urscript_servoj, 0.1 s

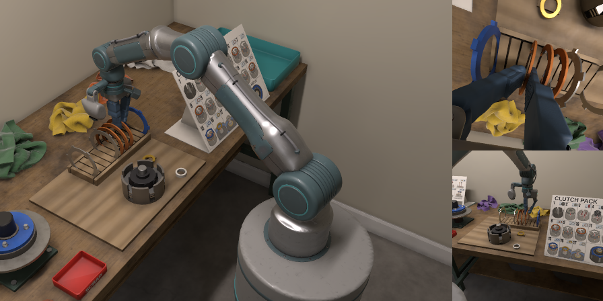R joints -6 52 67 0 61 -10, 721 73 111, 0 -1 -100, -28 96 0, 6. Torso joints 167. Base. Camera -407 745 1108, 52 -55 -65, -69 -72 5
servoj([-0.1074, 0.9121, 1.1677, -0.0061, 1.0631, -0.1703])
rq_move(238)
set_torso([0.167])
set_base([0.000, 0.000, 0.0000])

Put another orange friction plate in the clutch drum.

rq_move(255)
